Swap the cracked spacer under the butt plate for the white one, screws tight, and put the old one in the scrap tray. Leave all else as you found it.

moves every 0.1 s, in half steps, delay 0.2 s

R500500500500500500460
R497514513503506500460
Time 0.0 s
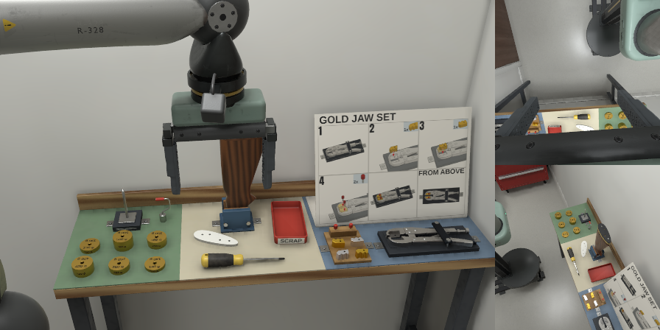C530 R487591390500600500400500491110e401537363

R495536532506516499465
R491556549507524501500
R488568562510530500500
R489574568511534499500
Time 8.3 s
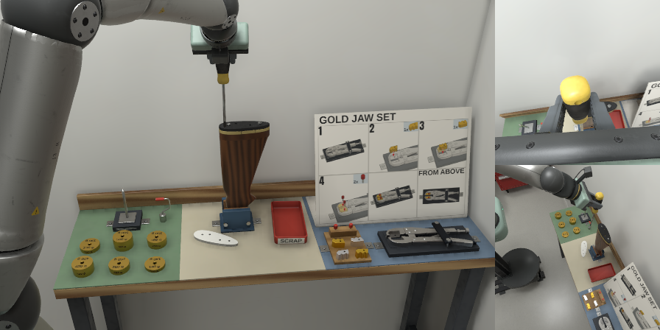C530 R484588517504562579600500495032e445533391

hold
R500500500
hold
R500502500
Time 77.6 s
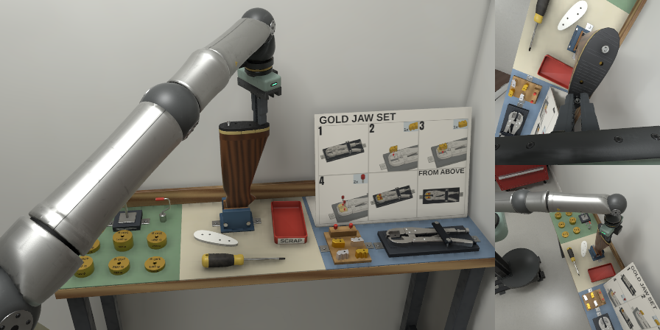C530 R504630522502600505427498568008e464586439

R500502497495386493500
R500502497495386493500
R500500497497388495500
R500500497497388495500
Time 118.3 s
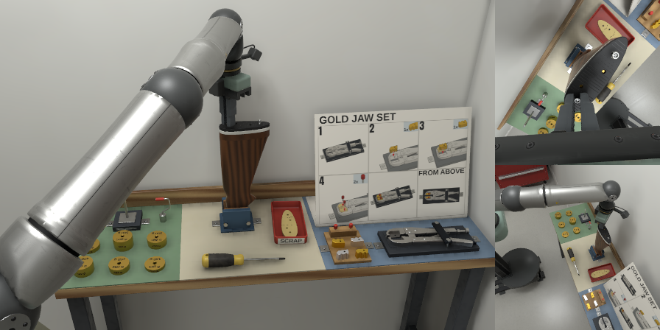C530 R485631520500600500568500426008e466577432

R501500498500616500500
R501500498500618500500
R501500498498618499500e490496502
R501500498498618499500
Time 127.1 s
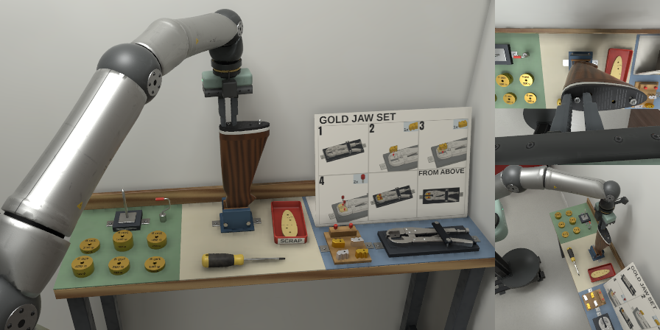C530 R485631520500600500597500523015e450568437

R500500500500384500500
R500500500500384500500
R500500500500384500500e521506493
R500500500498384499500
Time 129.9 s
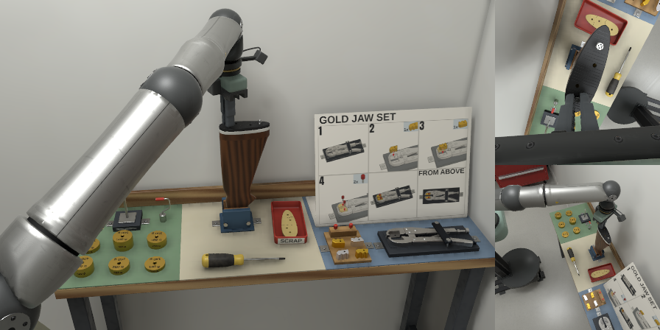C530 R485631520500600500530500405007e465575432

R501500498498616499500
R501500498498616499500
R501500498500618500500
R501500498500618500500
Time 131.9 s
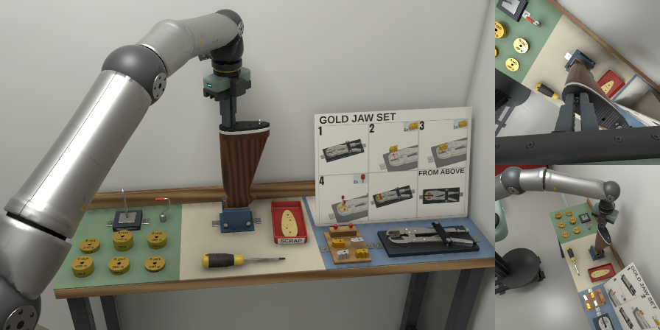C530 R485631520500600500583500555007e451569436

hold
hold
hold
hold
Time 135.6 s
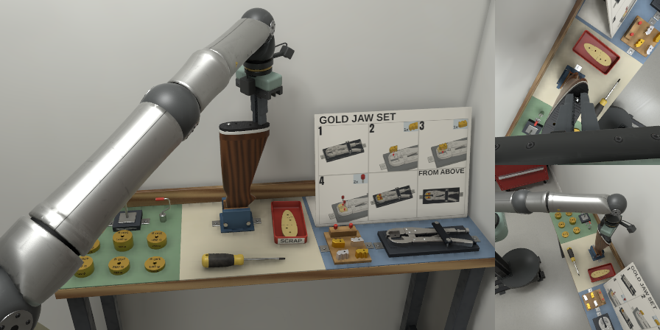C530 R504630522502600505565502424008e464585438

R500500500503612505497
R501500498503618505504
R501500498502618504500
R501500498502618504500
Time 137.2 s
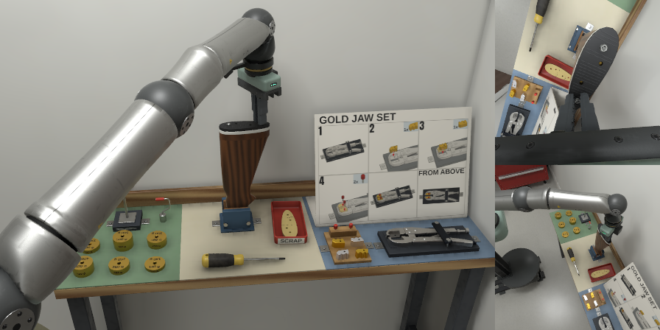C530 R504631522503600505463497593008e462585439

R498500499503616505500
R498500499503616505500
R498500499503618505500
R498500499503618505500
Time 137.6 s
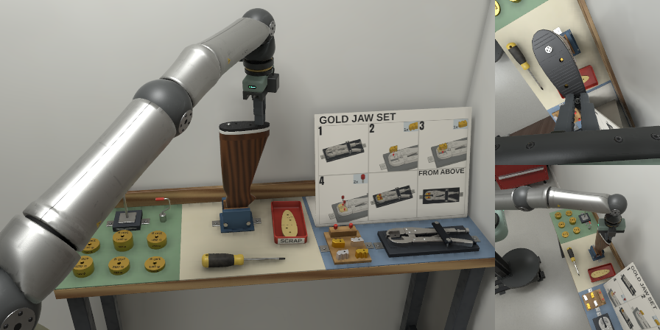C530 R504631522503600505549494587008e461584440

R500500500503618505500
R500500500503608505510
R500500500502566504507
hold
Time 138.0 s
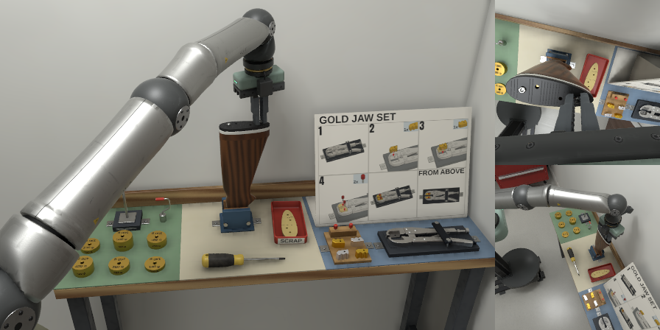C530 R504631522503600505598496518017e460584440

hold
hold
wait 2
R500500500500452497500
R500500500497402495500
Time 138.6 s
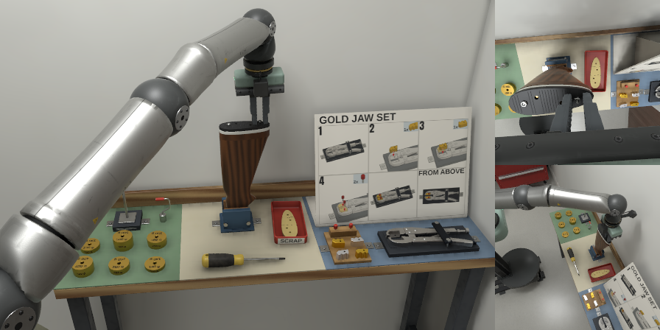C530 R504631522502600505600497509015e460584441

R501500498497386495500
R500500500497384495500e511500493
R500498500497382495500
R500500500497382495500
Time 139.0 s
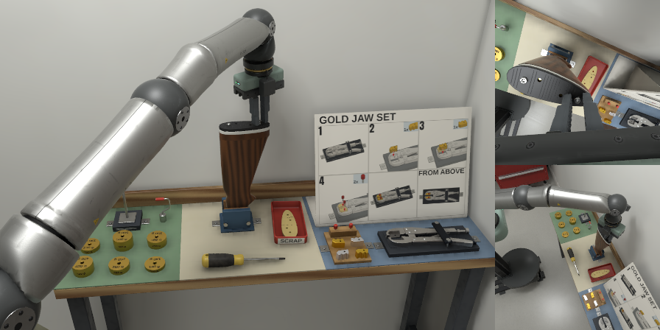C530 R504631522503600504571495570015e461584440

R500502500497384495500
R498500499497384495500
R499500502497382495500
R500500500497382495500
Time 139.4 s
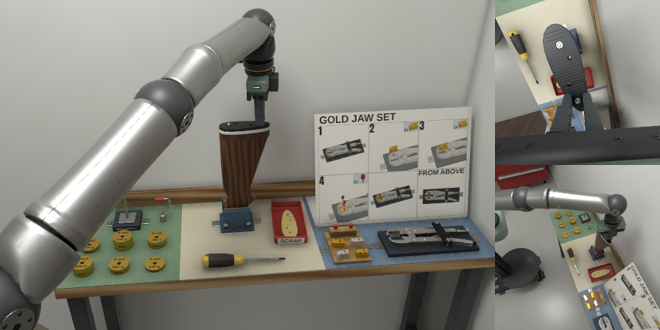C530 R504631522503600505489496599015e462584439

R501500498497384495500
R501500498497384495500
R500500500497384495500
R500502500497384495500
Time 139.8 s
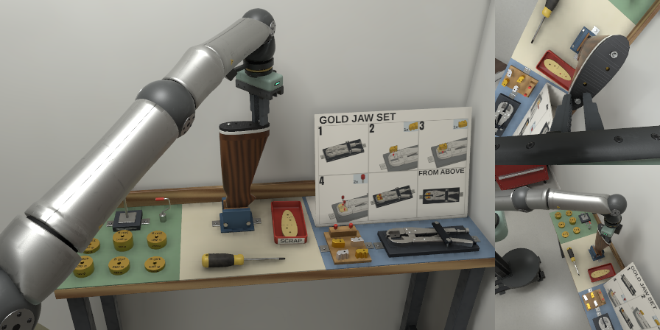C530 R504631522503600505416500553015e462585439

R500500500497384495500
R500500500497382495500
R499500502497382495500
R500500500497382495500
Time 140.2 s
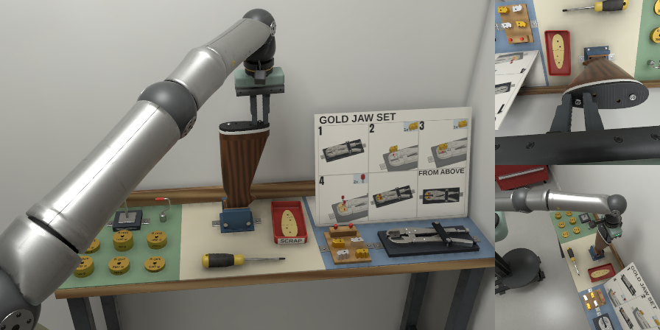C530 R504631522502600505405504468015e463585439

R499500502498382493500
R500500500498384493500
R500498500497384495500
R500500500497384495500e510508500
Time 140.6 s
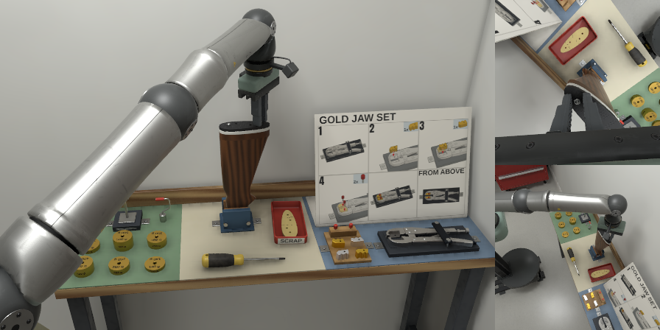C530 R504631522503600505466505406015e463585438

R500500500497382495500
R501500498497392495492
R499502502498434496500
R501502498500486500500
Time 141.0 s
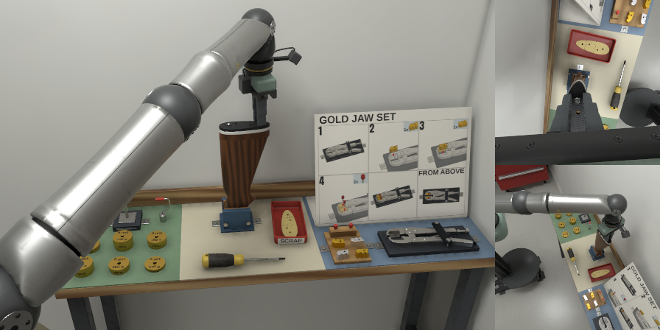C530 R504631522503600504551502414015e464587438

R501502498502546504500
R501502498502594504497
R501502498503614505504
R501502498503618505500
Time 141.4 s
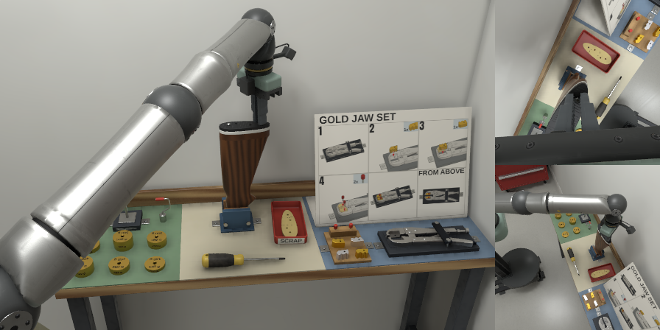C530 R504631522503600505546503411008e464586438

R501502498502620507500
R501502498501620506500
R501502498502618504500
R501502498503618505500
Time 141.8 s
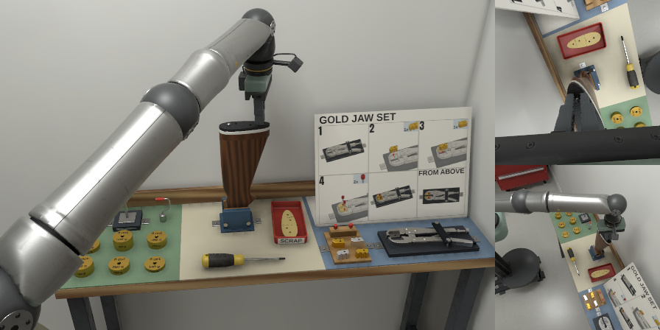C530 R504631522502600505460505408008e463586439

R501502498503618505500
R501502498503618505500
R501502498503618505500
R501502498502618507500
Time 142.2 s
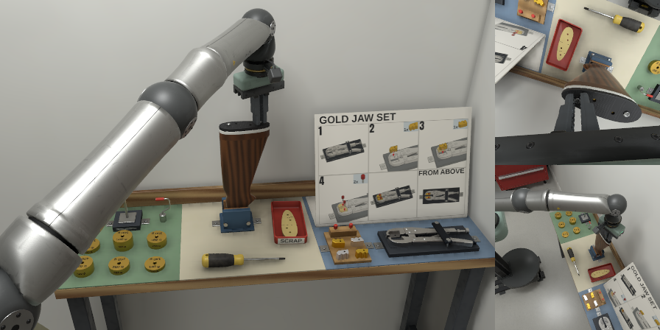C530 R504631522503600505404504474008e463584439

R501502498502618507500e500508503
R501502498503618505500
R501502498503618505500
R501502498502616507500
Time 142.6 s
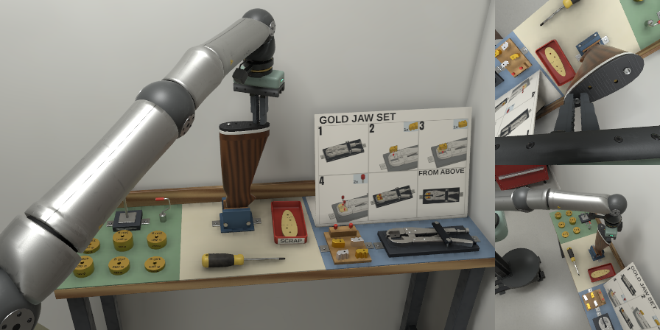C530 R504631522503600505419499559008e462584439

R501500498502618507500
R501500498503618505500
R500500500503616505500
R501500498503618505500
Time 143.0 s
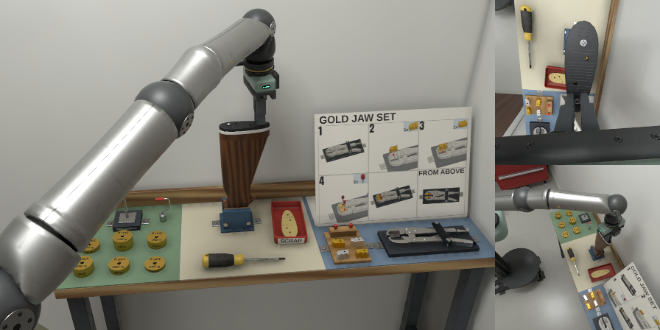C530 R504631522502600504496496600008e461585440

R501500498503618505500
R501500498503618505500
R500500500502616504500
R500500500502608504510
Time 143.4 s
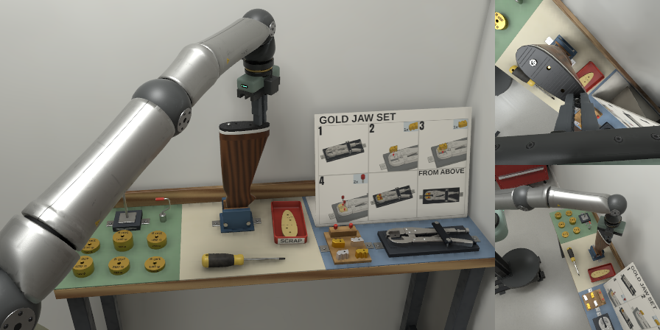C530 R504631522502600505575495566008e460584440

R500500500502568504507
hold
hold
R500500500
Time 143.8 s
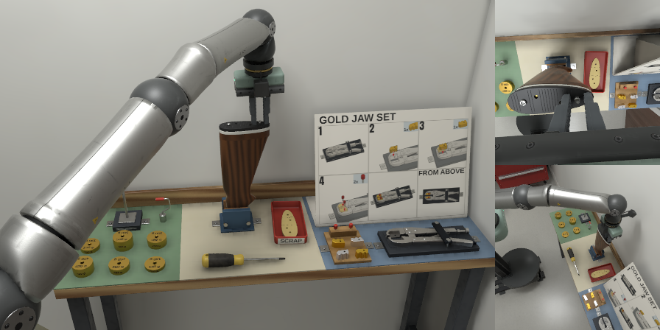C530 R504631522502600505600497508015e460585441

hold
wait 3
R500500500498452496500e508494493
R500500500497402495500
R500500500497384495500
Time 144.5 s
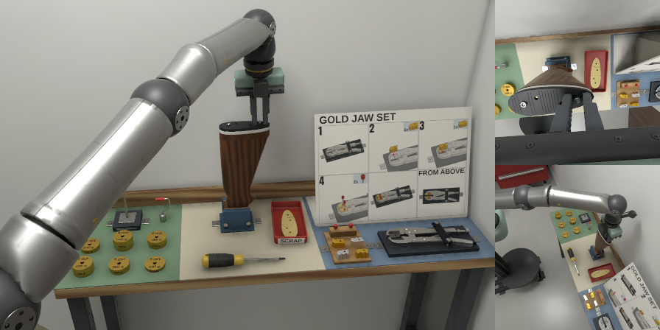C530 R504631522503600504599497514015e460584440

R500502500497384495500
R500500500497384495500
R501498498497382495500
R500500500497382495500
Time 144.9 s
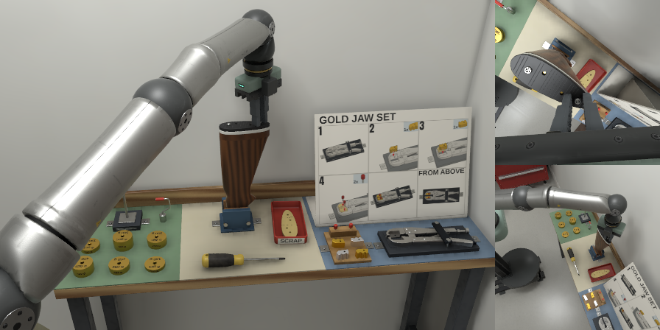C530 R504631522503600504553495584015e461584440

R500500500497384495500
R499500502497384495500
R498500499497382495500
R500500497497382495500
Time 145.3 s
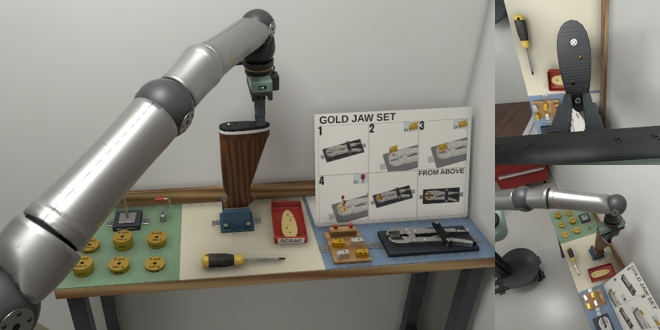C530 R504631522503600505468497595015e462584439

R501500498497384495500
R500500500497384495500
R499500502497382495500
R500500500495382493500
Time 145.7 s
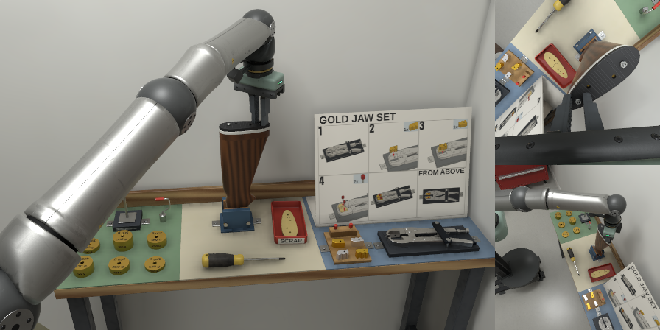C530 R504631522503600505406501534015e463584438

R500500500495384493500
R500500500497384495500
R500500500497384495500
R500500500497382495500
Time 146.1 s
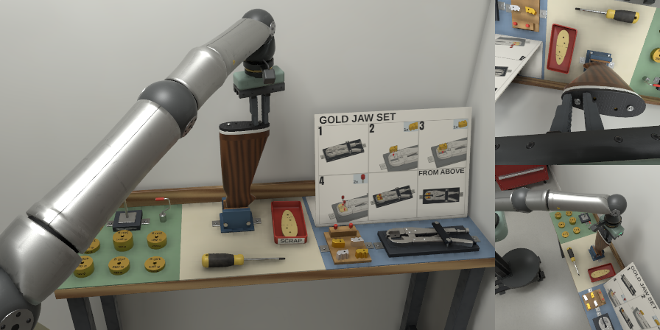C530 R504631522503600504415505448015e463585439

R499500502497382495500
R502500501497384495500e507510495
R501500498497384495500
R501500498497382495500
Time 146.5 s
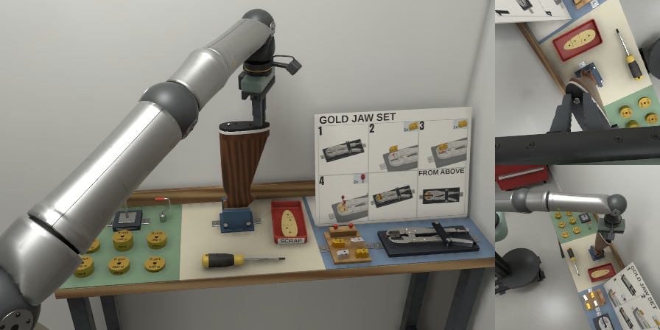C530 R504631522503600504488505401015e464586438

R499500502497392495492
R499500502500434497500
R501502498500486500500
R501502498500546503500
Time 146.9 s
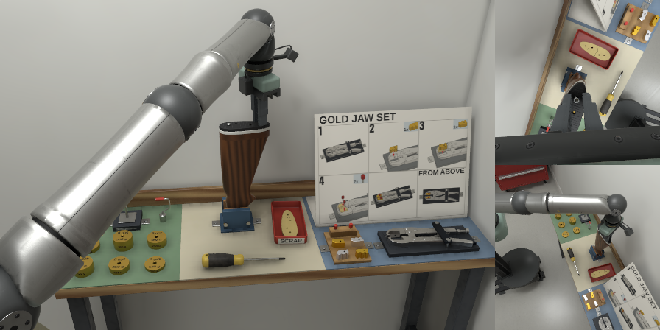C530 R504631522503600504564501423008e465586438

R501502498502594504497
R501502498503614505500
R501502498503618505500
R501502498503618505500
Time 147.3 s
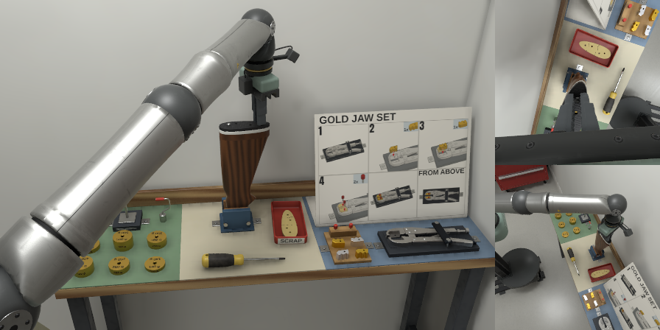C530 R504631522503600505526504403008e465585438

R501502498502618507500
R501502498502618507500
R501502498502618504500
R501502498502618504500
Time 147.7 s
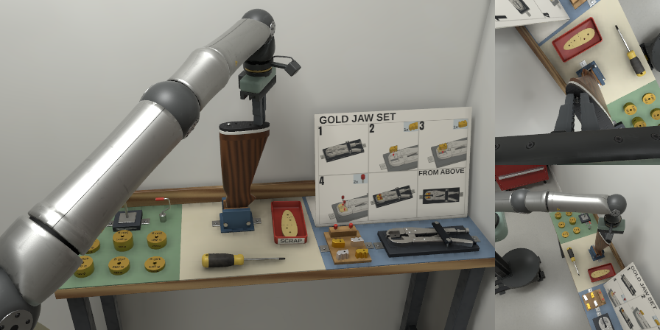C530 R504631522502600505441505420008e464585438

R501502498502618507500
R501502498502618507500
R500502497503618505500e503500500
R500502497503618505500
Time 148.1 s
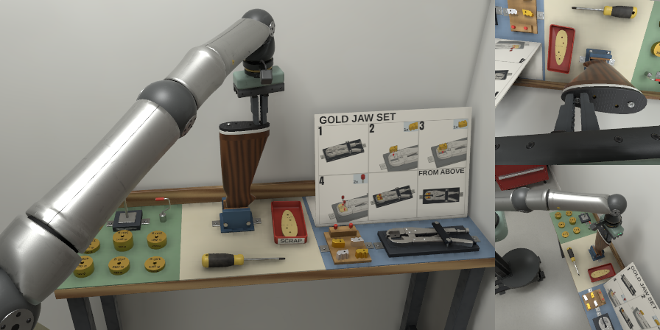C530 R504631522502600505400503496008e462585439

R500502497502618507500
R500502497502618507500
R500502497502618507500
R500500497502616507500
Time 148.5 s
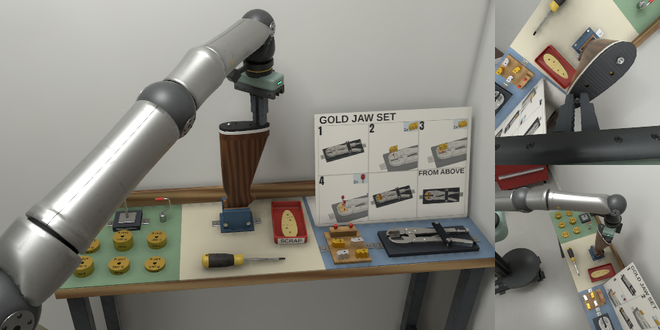C530 R504631522503600505434498576008e462585439

R498500499503616505500
R498500499503618505500e502490501
R498500499502618507500
R500500500502616507500
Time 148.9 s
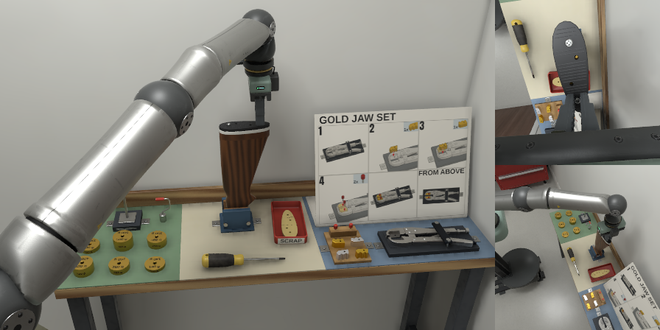C530 R504631522503600505518494598008e461584439

R500500500503616505500
R500500500503616505500
R500500500502608504507
R500500500502566501500
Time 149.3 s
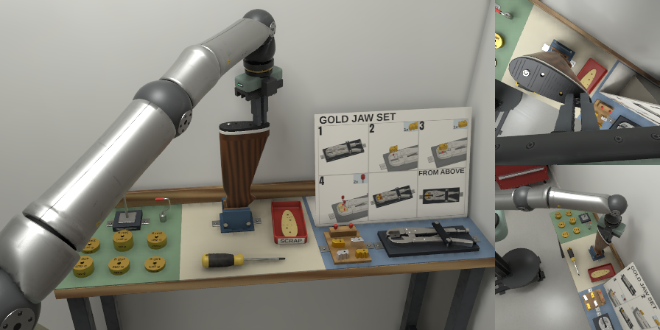C530 R504631522502600505588496548008e460584440

R500500500502522501500
hold
hold
hold
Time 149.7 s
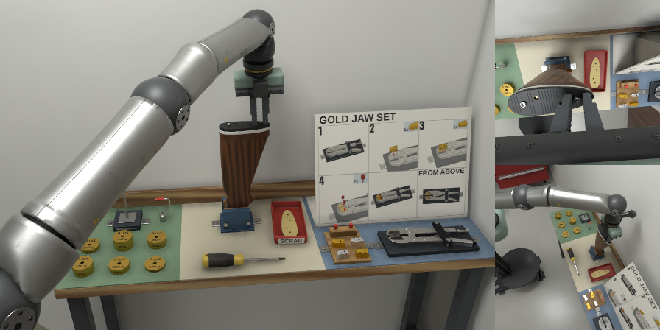C530 R504631522502600505600497509015e460584440

hold
hold
R500500500498452496500
R500500500497404495500
R500500500497386495500
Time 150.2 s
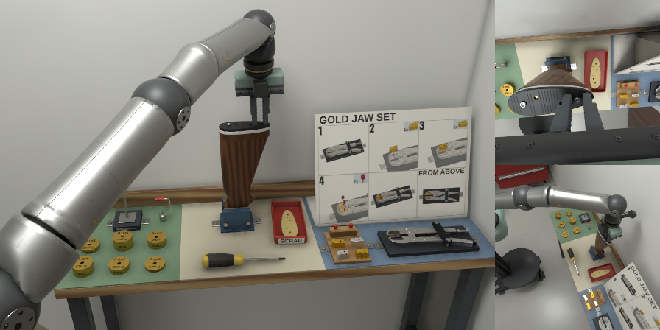C530 R504631522503600505597496524015e460584440

R500500500497384495500
R498500499497382495500
R501500498497382495500
R501500498497384495500
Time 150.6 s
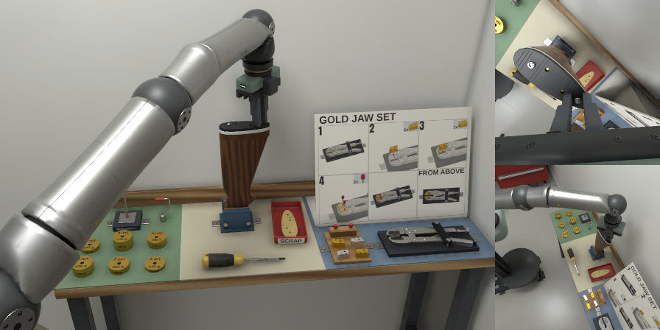C530 R504631522503600505543494590015e461583439

R500500500495384496500
R499500502495382496500
R499502502497382495500
R498500499497384495500
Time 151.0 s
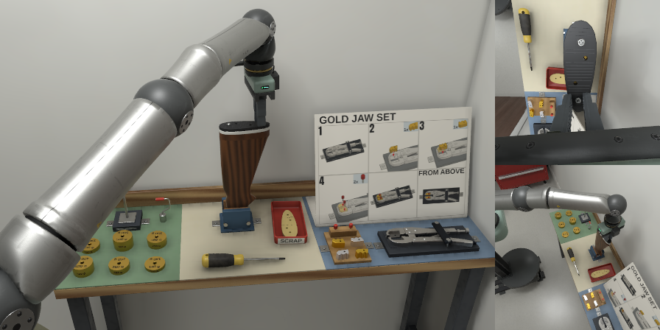C530 R504631522502600504457497590015e461585440

R501500498497382495500
R500502500497382495500e509504495
R501500498497384495500
R501498498497384495500
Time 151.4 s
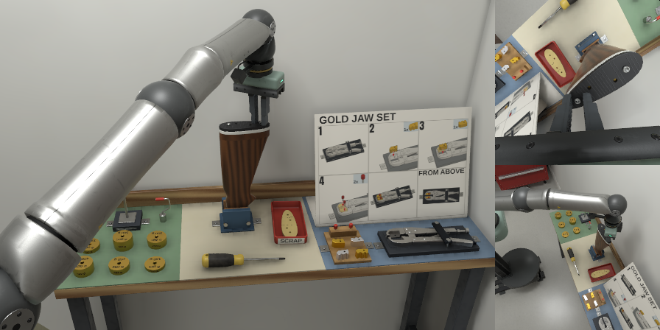C530 R504631522502600504401502512015e463585439

R499500502497384495500
R499500502497384495500
R500500500497382495500
R500500500498382493500
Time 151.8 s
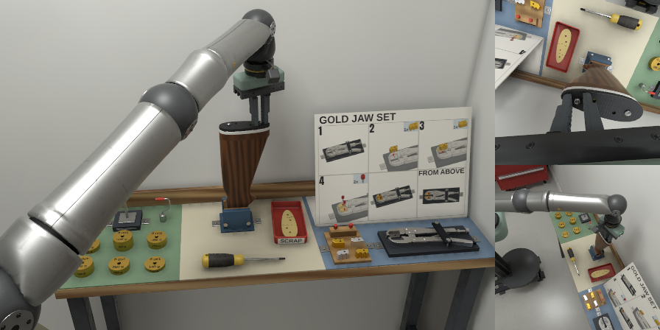C530 R504631522502600504421505439015e463586439

R500498500498384496500
R502498501497384495500
R500502503497382495500
R500500500497382495500
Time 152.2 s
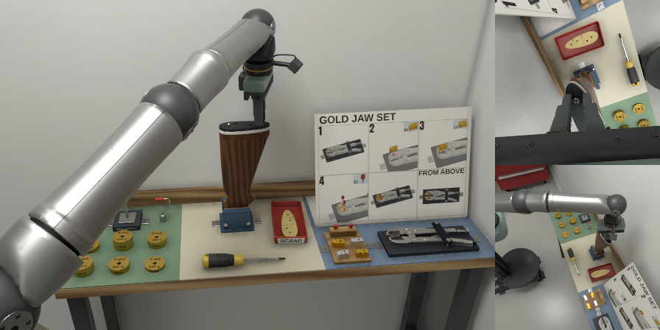C530 R504631522503600504498504400015e464586439

R501500498497392495492
R500500500500434497500
R501500498500486500500
R501500498500546503500
